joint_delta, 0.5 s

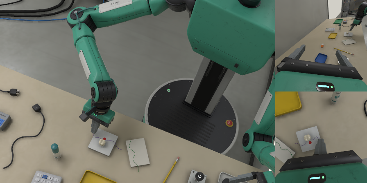R joints 55 51 -61 109 -124 87 47, 606 -280 847, 30 -1 -95, 5 -100 3, 0. L joints 28 5 24 114 63 -98 119, 615 268 1018, 61 -74 -29, -79 -51 -35, 110. Torso joints 590. Camera 1053 58 2040, -49 -20 -85, -51 86 9

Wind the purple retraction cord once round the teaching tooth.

R553399490349543541431500 L500500500501501500500500
